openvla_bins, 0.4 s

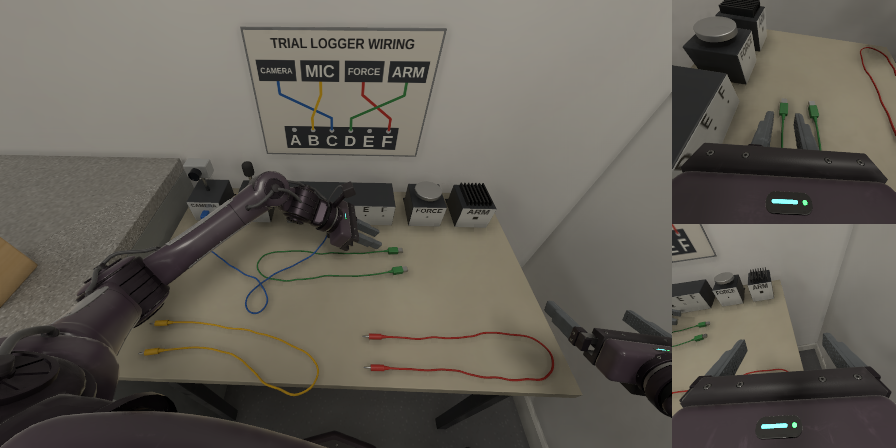R 415 147 458, 13 -30 95, 99 10 -10, 110. L 95 35 697, 82 36 45, 5 74 -67, 29. Base. Head 17 47. Camera 597, 0 -68 -74

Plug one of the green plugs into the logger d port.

128 128 128 128 128 128 255 130 129 129 128 128 128 67 128 128 128 128 128
